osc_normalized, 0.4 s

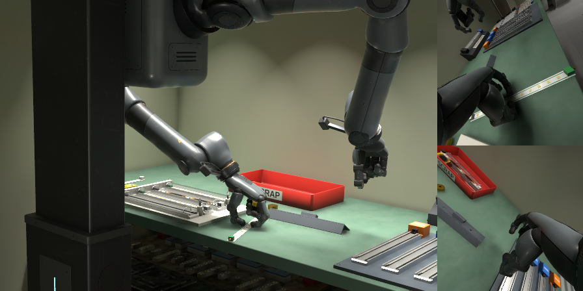R 482 -322 992, -1 0 -100, 99 16 -1, 29, tips 17 15 110, 27 77 110, 6 44 74, -13 40 67. L 364 -71 861, -2 -3 -100, -48 88 -2, 6, tips 18 -29 108, 25 -58 108, 6 -44 65, -13 -42 58. Base. Camera -890 -1035 1331, 75 64 -16, 65 -76 2

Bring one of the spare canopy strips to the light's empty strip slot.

[0.000, 0.000, 0.000, 0.000, 0.000, 0.000, 0.64, 0.006, 0.042, -0.007, 0.000, -0.058, -0.014, 0.000, 0.001, -0.008, 0.001, 0.005, -0.011, 0.000, 0.000, 0.000, 0.000, 0.000, 0.000, 0.70, 0.000, 0.016, 0.000, 0.007, -0.047, 0.000, 0.000, 0.000, 0.033, 0.000, 0.007, 0.031, 0.000, 0.000, 0.000]
